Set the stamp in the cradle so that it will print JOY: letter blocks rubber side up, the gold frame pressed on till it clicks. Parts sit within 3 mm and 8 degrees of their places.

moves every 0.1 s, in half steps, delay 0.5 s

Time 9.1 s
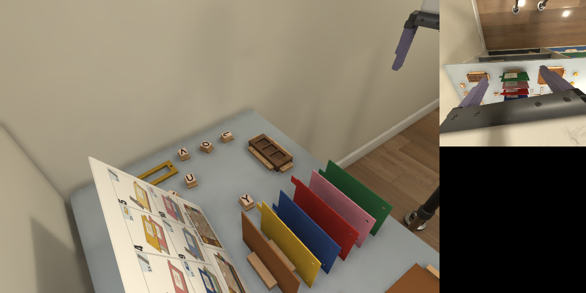C544 R583566354500600500568500427110e620532275

hold
B503498499
B511493495
B523485490
B534477484
B543470480
B550466477
B554464475
B555463475
B554463475
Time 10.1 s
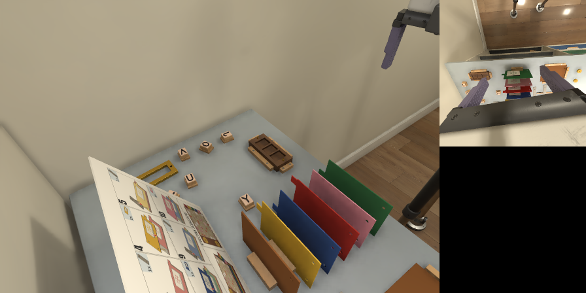C544 R576566355500600500567500426110e614532276

B550466477
B543471480
B534477484
B523484489
B511492495
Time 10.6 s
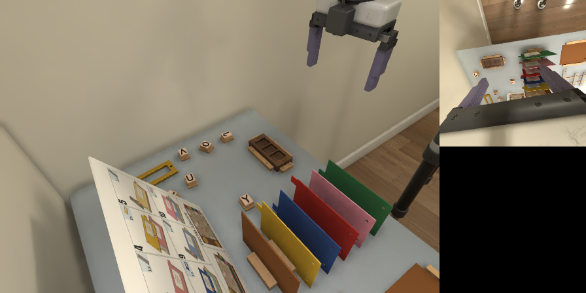C544 R542566363500600500560500420110e576532281

hold
hold
hold
hold
hold
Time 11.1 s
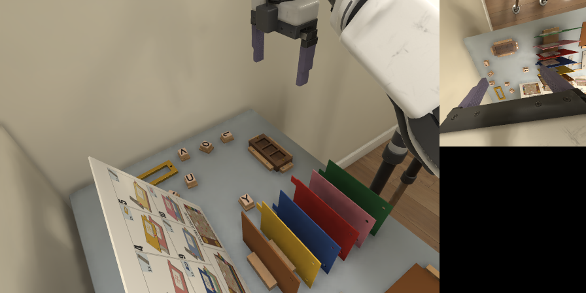C544 R520567371500600500556500417110e545532287

hold
R495510506501490498460
R487526512503480497460
R476548524504464495460
R467566535505452494460
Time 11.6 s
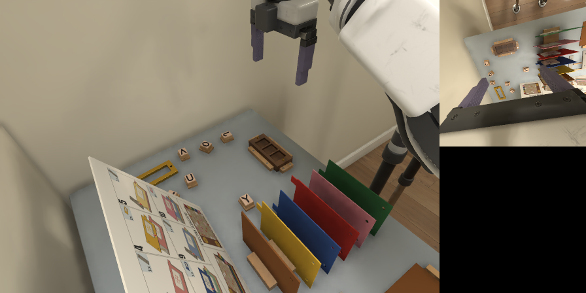C544 R520566371500600500556500417110e544532287

R458586546509438492460
R450600552512428492473
R443612557514420493500
R442616561514416496500
R442614561517418499500
R445610558516422500500
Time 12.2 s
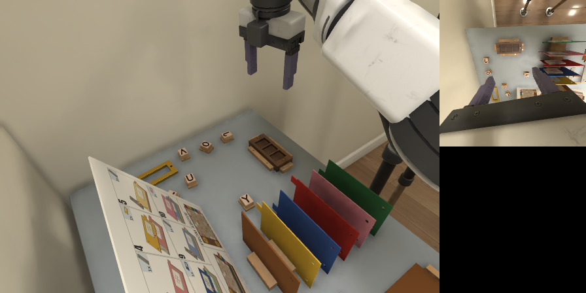C544 R516575375503600503573500432073e542534290

R450598552514428502500e476550524
R456582544512438505500
R470558532509454505500
R480538520506468502500
R490520512504482501500
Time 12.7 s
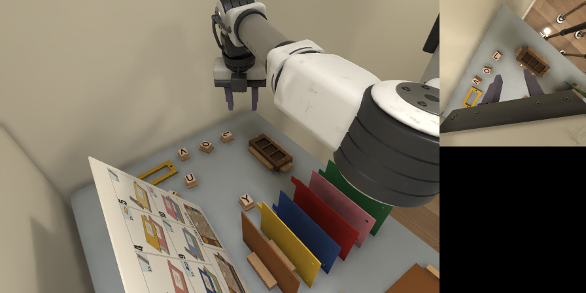C544 R502603390502599516600500493046e534545296

R493510505503490503500
R499504502
hold
hold
hold
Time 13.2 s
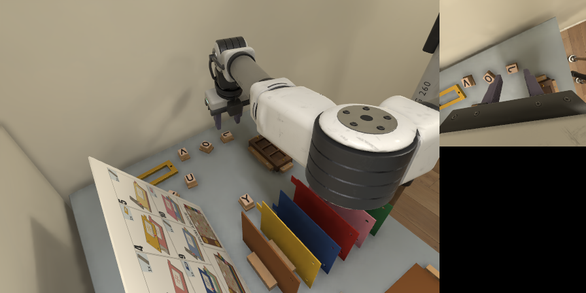C544 R492622399490597523592500540046e529553302

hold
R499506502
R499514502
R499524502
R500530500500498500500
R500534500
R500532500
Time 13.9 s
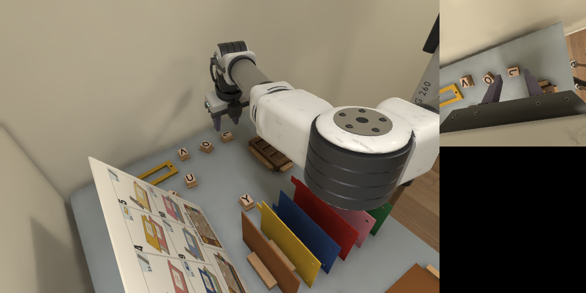C544 R492623400488597523590500544046e529554302

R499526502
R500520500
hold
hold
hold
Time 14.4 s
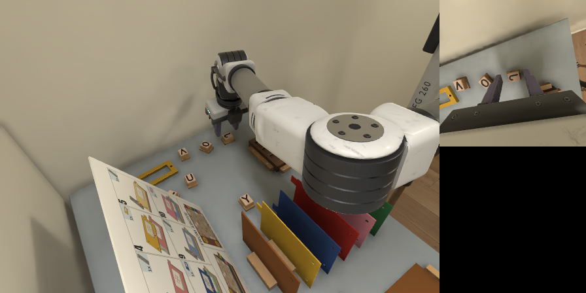C544 R491629400488597523589500545046e529557302

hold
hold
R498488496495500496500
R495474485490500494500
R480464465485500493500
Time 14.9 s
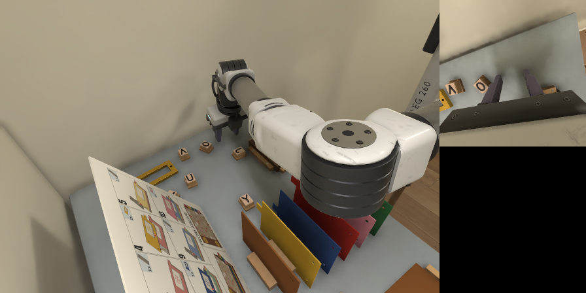C544 R491633400488597523590500545046e528559303

R464466440481500491500
R451478426481502491500
R446492424481502491500
R457502439484502491500
R470504461485502493500
R486506480490502496500
